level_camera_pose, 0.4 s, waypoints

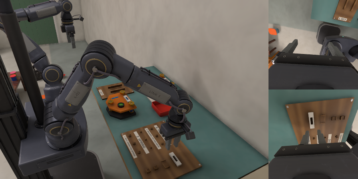R 168 597 507, -1 100 0, -91 -1 -41, 29. L -397 387 1139, 0 100 0, 49 0 -87, 110. Base. Camera 663, 1 54 84, 100 -2 0
R542649377499600500409499459029 L401597535500600500549500413110 B500500500

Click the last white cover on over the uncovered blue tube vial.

R546653370500600500409500459029
